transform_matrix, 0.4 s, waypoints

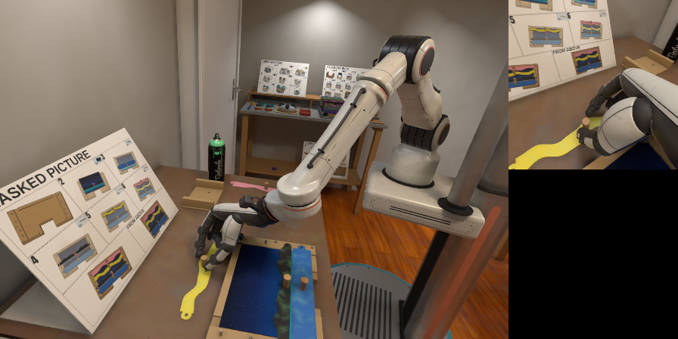R 512 600 23, 25 43 -86, 86 -51 -1, 7, tips 29 42 177, 30 90 178, 8 51 102, -13 47 96, -28 48 88. Base. Camera 219 1039 519, 35 -83 -43, -90 -42 7
matrix: 0.448 0.857 0.254 0.512 0.740 -0.515 0.433 0.600 0.502 -0.006 -0.865 0.023; gripper: 0.007; thumb: 0.029 0.042 0.177; index: 0.030 0.090 0.178; middle: 0.008 0.051 0.102; ring: -0.013 0.047 0.096; little: -0.028 0.048 0.088
base: 0.000 0.000 0.000

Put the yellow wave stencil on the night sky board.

matrix: 0.448 0.857 0.255 0.512 0.738 -0.515 0.435 0.600 0.504 -0.006 -0.863 0.022; middle: 0.008 0.050 0.103; ring: -0.013 0.047 0.095; little: -0.026 0.048 0.089
